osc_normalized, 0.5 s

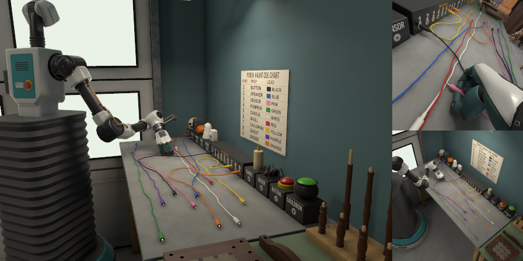R 309 -527 -6, 15 -20 -97, -78 -62 0, 1, tips 18 34 105, 19 56 106, 6 44 72, -10 41 64, -21 39 58. Base. Camera -1053 -1220 419, 91 37 -19, 37 -93 -2

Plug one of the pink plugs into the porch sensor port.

[-0.003, 0.002, 0.140, 0.000, 0.000, 0.000, 1.00, -0.002, -0.013, 0.010, -0.006, 0.010, 0.012, 0.001, 0.001, -0.032, 0.001, -0.001, -0.027, 0.005, 0.000, -0.021, 0.000, 0.000, 0.000]
